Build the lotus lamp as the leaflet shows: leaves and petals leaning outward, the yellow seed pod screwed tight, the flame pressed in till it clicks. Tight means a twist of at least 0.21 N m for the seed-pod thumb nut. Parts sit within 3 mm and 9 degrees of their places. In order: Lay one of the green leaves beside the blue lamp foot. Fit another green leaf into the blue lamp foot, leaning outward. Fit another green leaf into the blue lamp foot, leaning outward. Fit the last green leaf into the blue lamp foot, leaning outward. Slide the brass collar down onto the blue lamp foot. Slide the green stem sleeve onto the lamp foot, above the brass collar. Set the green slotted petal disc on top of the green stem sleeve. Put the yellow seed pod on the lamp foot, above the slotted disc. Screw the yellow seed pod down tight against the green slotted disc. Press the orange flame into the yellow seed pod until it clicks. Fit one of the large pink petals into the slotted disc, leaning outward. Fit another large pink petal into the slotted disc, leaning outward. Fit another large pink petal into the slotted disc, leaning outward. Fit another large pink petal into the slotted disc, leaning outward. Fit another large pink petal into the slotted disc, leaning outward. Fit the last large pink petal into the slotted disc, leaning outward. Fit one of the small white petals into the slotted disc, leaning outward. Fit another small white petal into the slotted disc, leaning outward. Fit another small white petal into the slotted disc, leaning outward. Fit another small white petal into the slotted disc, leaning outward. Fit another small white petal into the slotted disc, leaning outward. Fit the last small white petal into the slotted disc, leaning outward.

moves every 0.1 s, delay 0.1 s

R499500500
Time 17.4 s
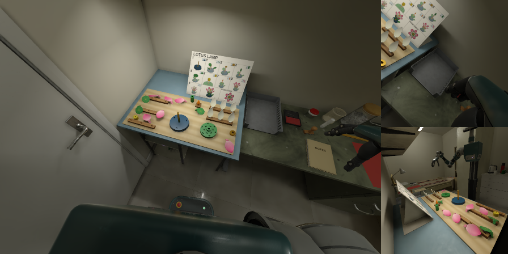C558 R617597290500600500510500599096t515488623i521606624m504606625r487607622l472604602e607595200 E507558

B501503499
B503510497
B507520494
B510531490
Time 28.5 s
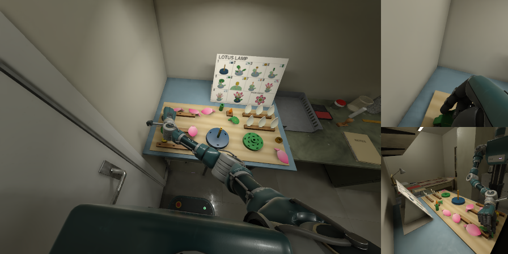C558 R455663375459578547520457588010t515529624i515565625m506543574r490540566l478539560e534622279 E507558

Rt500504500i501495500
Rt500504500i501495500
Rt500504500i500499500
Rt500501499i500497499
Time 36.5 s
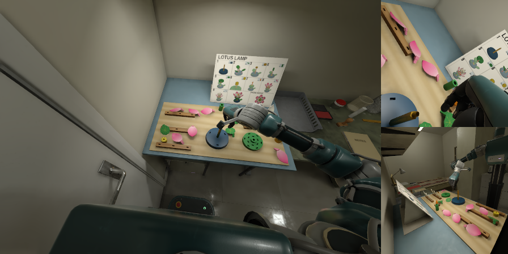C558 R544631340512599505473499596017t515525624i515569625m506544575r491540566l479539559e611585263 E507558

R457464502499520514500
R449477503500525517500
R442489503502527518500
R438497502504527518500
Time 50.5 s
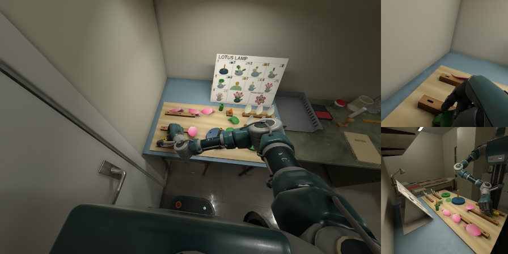C558 R467664341453584528504471595017t515524624i515571626m506543574r490540566l479539560e563595300 E507558

Rt500504500i500495500
Rt500503500i500495500
Rt500504500
Rt500504500i500499499
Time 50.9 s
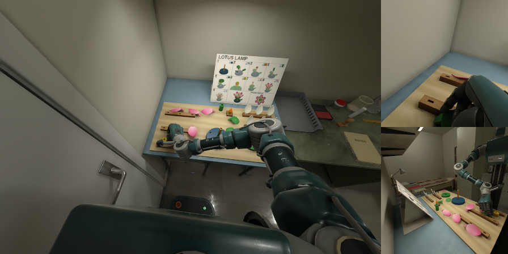C558 R467664341453584528504471595010t515529624i515565626m506543574r490540566l479539560e563595300 E507558

hold
Rt499504500
Rt500504500
R499497499t500504500
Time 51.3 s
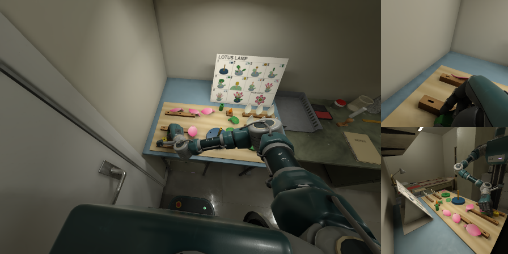C558 R467664341453584528504471595006t515533624i515564625m506544574r490540566l479539560e563595300 E507558

R499492499t500505500
R500482500t500502499i500498499
R502470500t500505498i501493498m500500498r500500499l500500498e509481507
R505457500500499498500t501507497i502490497m500500497r500500497e513470511
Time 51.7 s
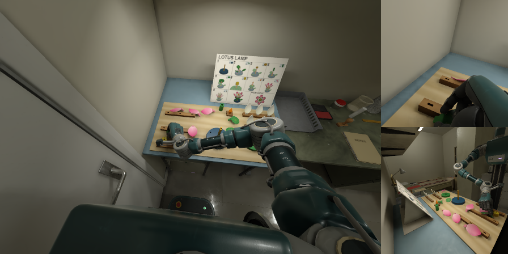C558 R467660341453584528504471596003t515536625i515565625m506544574r490540566l479539560e564594301 E507558

R509446500499498497500i501491498m500500497l500500497e517461512
R512440499498498495500t501509497i501491498m500500497r500500497e519454511
R515439499497496492500t501511497i501491498m500500497r500500497l501500498e517444510
R520445499497495489500t501512496i502490497m500500497r500500497l501501498e518441506
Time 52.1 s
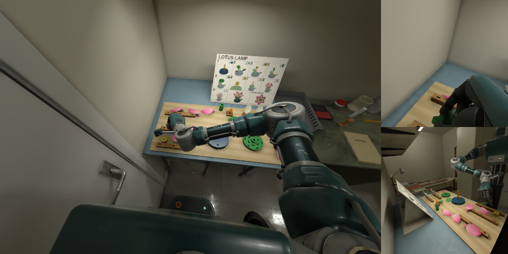C558 R471639341456586526501472596002t515536624i515562625m506544571r490540563l479540557e570578305 E507558

R530456499496495488500i502489496m500500497r500500497l501501498e525446497
R541470498496495488500m500500497r500500497l500500498e532453488
R552484498497495487500m500500497l500500498
R559494498497494487500e543468472
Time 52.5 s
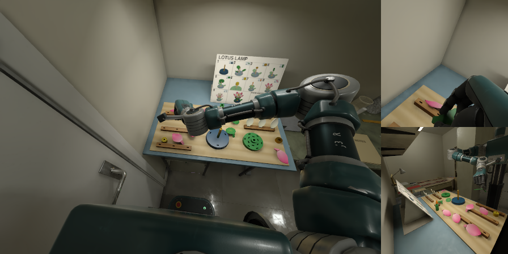C558 R484620341469593519490477597002t515536624i516562625m506544567r491540559l479540554e581556304 E507558

R562497498497494488500i501489497m500500497r499501498l500501498e541472467
R562498498497495488500e537473465
R562499497497495487500e534476463
R560502497498495487500m500501499r500502499l500501499e532487462
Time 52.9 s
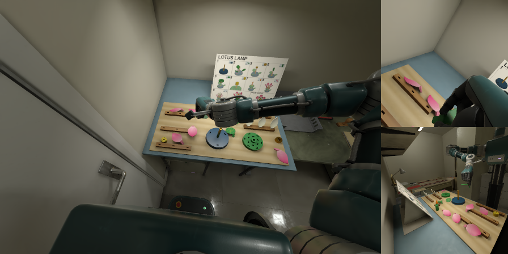C558 R511619340485598513478483596002t515536624i515562625m507544563r490541557l479541552e598543291 E507558

R555509498498495487500e529501465
R547521498498495487500e521516474
R537536498498495487500e511523487
R527548499499496489500e507532494
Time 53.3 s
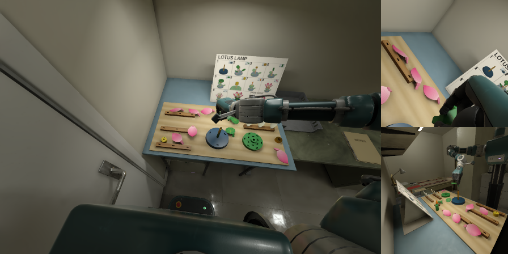C558 R535623340502599510469491595002t515536624i515562625m507545562r490542556l478542551e610543278 E507558

R520555499500497492500
R515554498500498495500
R510546498500499497500
R505534498
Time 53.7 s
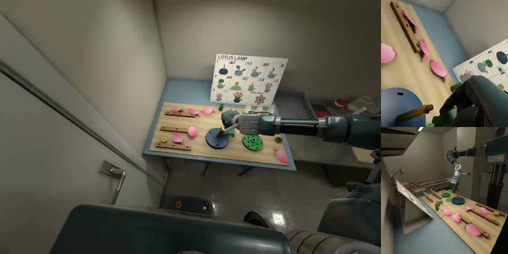C558 R546645339514599509463497593002t515536624i515562625m507545562r490542556l478542551e611556277 E507558

R502521499
R499511499
R498504499
hold
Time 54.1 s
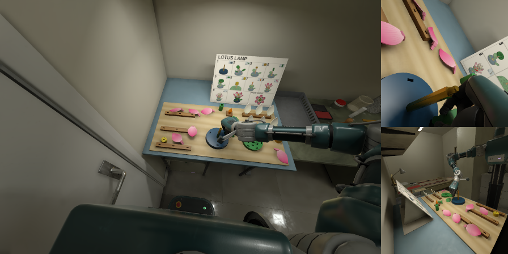C558 R548656339515599509463497593002t515536624i515562625m507545562r490542556l478542551e610563277 E507558

hold
R500500499502502495500e496499506
R501502500502504491500
R499503500501503493500
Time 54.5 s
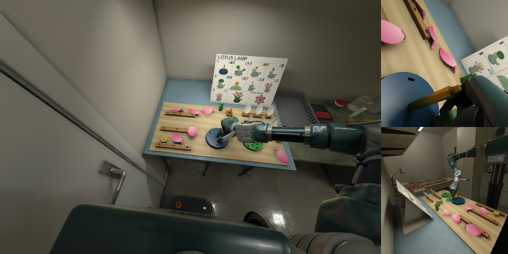C558 R548657339517598510464497593002t515536624i515562625m507545562r490542556l478542551e609563278 E507558

R499504499
R500504499
R499504498
R498503499
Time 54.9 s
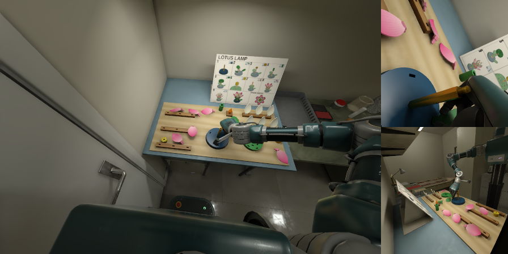C558 R549658339523597510466498594002t515536624i515562625m507545562r490542556l478542551e607565281 E507558

hold
Rt503511496r500501500
R499499499
hold
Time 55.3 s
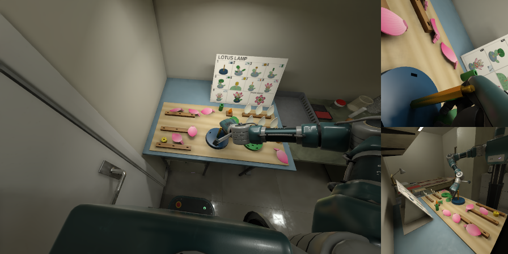C558 R548659339523597510466498594002t515536624i515562625m507545562r490543556l478542551e607565281 E507558

hold
R498501499t501509497i501491497
R497504499t501507498i501493498
R498506499t501506499i501494499
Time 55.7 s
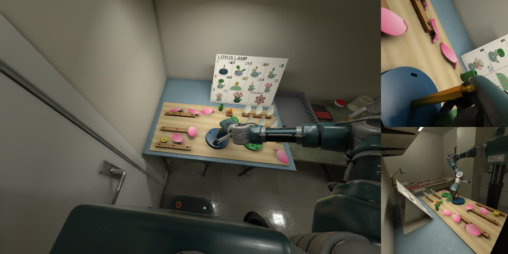C558 R548659339523597510466498594002t516536624i515562625m507545562r490543556l478542551e607566281 E507558

R499507499t501505499i501495499m500500501r500500501l500500501
Rm500500502l500499501
Rt501505499i500496499m500500503r500499502l501499502
R499503499
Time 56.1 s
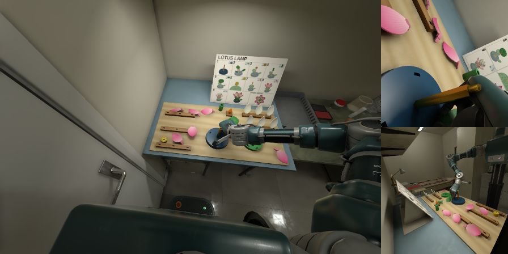C558 R548661339523597510466498594003t515535624i516562625m507545563r490543557l478542552e607567282 E507558

Ri500496499m500499502r500499502
Rt501503499i500497499
Rt500501500i500499500m500500499r500500499
Rt500499500i500501500m500501499
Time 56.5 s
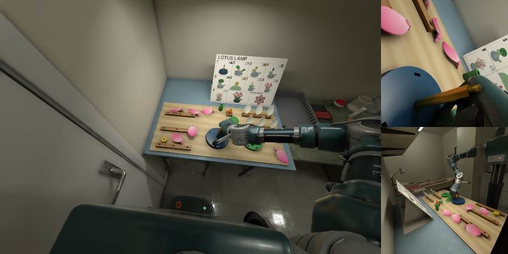C558 R548661339523597510466498594003t515535624i515563625m507544566r490542559l479541553e606567282 E507558

Rt500498500i500501500
Rt500497500i500502500
Ri500503500
Rt501491501i500505500m500500501r500500501l500500501
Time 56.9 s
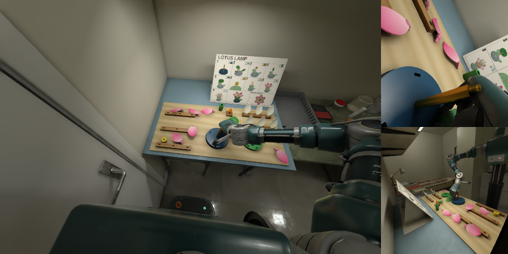C558 R548661339523597510466498594005t515534624i515564625m507545565r490542558l479541553e606567282 E507558

Rt501490501i500505500m500500502r500500502l500499502
Rt501489501m500497505r500497504
Rt501489501i499500500m500499507r500497504
Rt501490501r500498503l500500502
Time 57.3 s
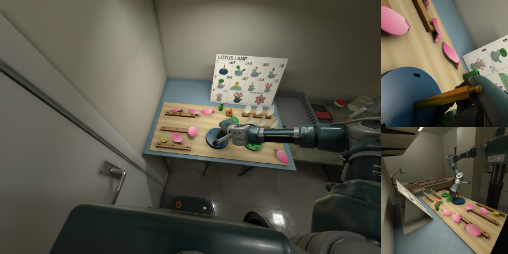C558 R548661340523597510466498594012t514530624i515569625m507544567r491541560l479540555e606567281 E507558

Rt502491501i500498500m499501504r500500502
Rr500500502
Rl500500502
Rm500500501r500501501
R499501497r499501502l501499503
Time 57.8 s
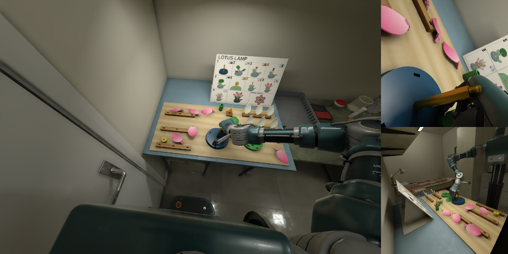C558 R548661340523597510466498594016t514524624i515568625m506543574r491539564l478540557e606567281 E507558

R499497498t503495502
R499492499
R499485501499498502500t501501501
R501481502497497505500t499505499
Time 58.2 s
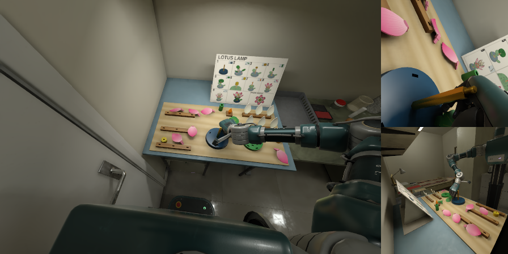C558 R548659339523597510466498594021t517519626i515568625m506543574r490540566l479539560e607566281 E507558

R504486501494495509500t499506499
R506493499493494511500t499504499
R504497499495496508500
hold
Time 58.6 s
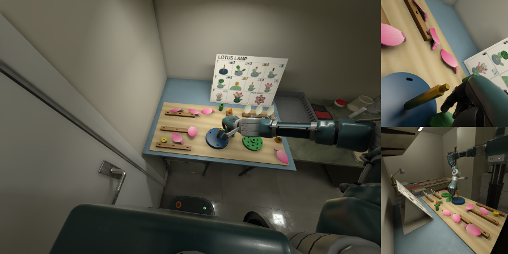C558 R549654340510599503459501591016t516525625i515568625m506543574r490540566l479539560e610560277 E507558

hold
hold
R499500499t500502500i500497500
R500501499t499505500i500495500
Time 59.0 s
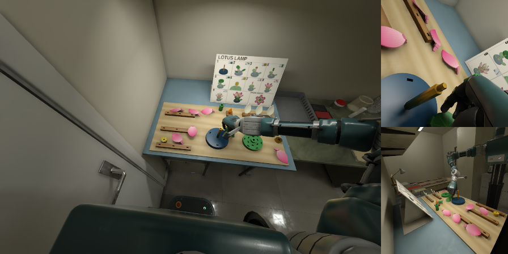C558 R549654340508600502459501591015t516525624i515568625m506543574r490540566l479539560e611559277 E507558

R500503499i500495500
R499504499t499505500i500495500
R498505499t500504500i500494500
R499505499t500505500i500494500
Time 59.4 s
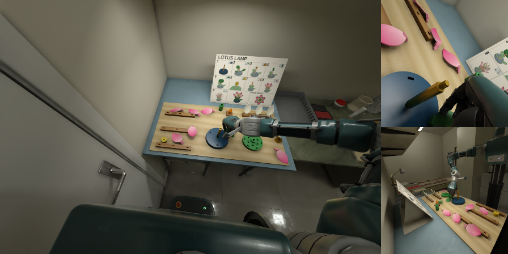C558 R549656340508600502459501591006t515531624i515562626m506543574r490540566l479539560e611559277 E507558

R499505499t500505500i500495500
R499505499t500503500i500498500
R499504499t501504498i501494498m500500499r500501499l500500499
R500503499t501504498m500500497r500500497l500500497
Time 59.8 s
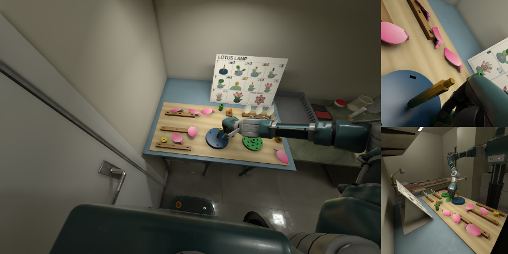C558 R549658340508600502459501591000t515536624i516556626m506543574r490540566l479539560e610561277 E507558

R500503500t501504499
Rt500502500i500499500m500500497r500500497l500500497
Rm500500497r500501498l500501498
Rr500501498
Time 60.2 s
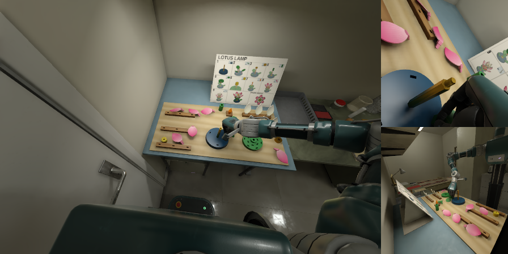C558 R549658340508600502459501591000t516538623i517552624m506543571r490540563l478539556e610561278 E507558

hold
Rt500498500i500503500m500500501r500500501l501500501
Rt500492501i499510501m500500502r500500502l500500502
Rt499488501i498515501m500500502r500501503
Rt499488501i498514501m500500502r500500502l500500502
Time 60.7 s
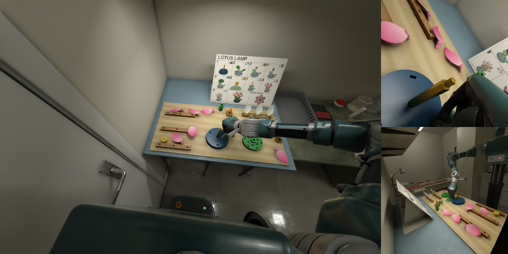C558 R549658340508600502459501591000t516537623i517555624m506543570r490540563l479540556e610561278 E507558

Rt499488501i499512501m500500502r500500502
Rt499490501i499509501m500500502
Rt499495500i499507500m500500502r500500501l500499501
Rt500501500
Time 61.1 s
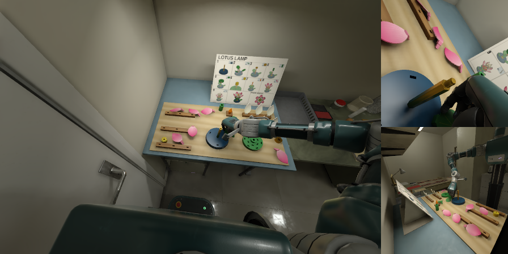C558 R549658340508600502459501591016t515524624i516567625m506544573r490541565l478540558e610561277 E507558

Rt500503500i499506501l501499501
hold
hold
Rt500501500i500498500
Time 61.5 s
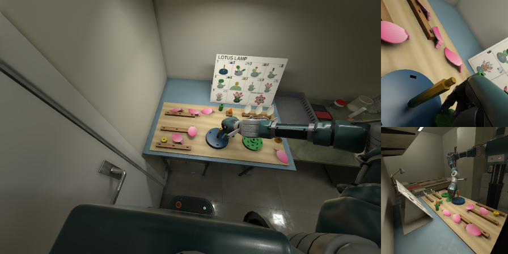C558 R549659340508600502459501591018t515525624i515572625m506544574r490541566l479539560e610562277 E507558

Rt500504499i500496499
Rt501505499i501494499m500500497r500500498l500500498e504510492
R499500499r500500497l500500497e506519486
Rm500500497e506522484
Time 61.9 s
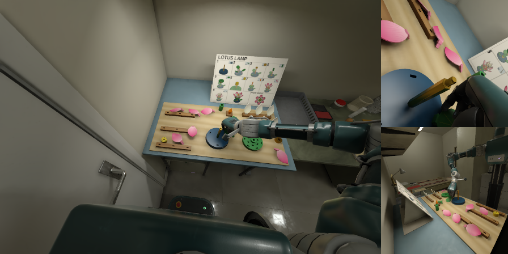C558 R549658340508600502459501591015t515527624i515570625m506543573r490541565l479539559e611563276 E507558

Rm500500497r500500497l500501498e505520485
Rr500501498e504520485
Rm500500498r500501498l500501499e503520485
Re501522485
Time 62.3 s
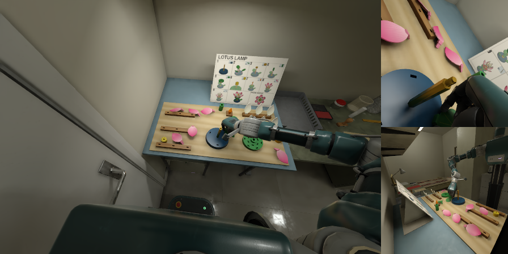C558 R549658340508600502459501591012t516529624i516568625m506544569r490541562l478540556e613572270 E507558

Re500522485
R500501498e499521486
Rl501500499e499521485
Rt499501500e497522486
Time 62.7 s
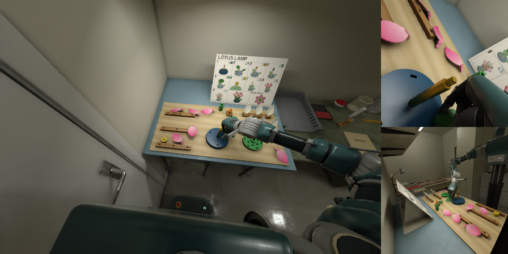C558 R549658340508600502459501591012t516529624i516568625m506544568r490541561l478540555e613581264 E507558

Re495523486
Re494523486
Re493523486
Re491524486
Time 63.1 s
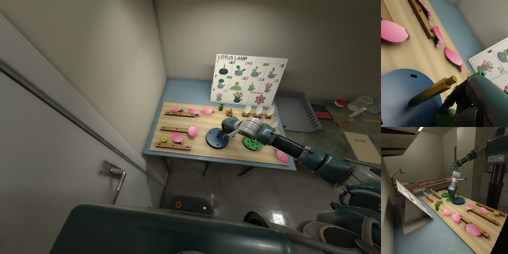C558 R549658340508600503459501591012t516529624i516569625m506544568r490541561l479540555e611591258 E507558

Re489525486
Re488526486
Re486526486
Re483527486
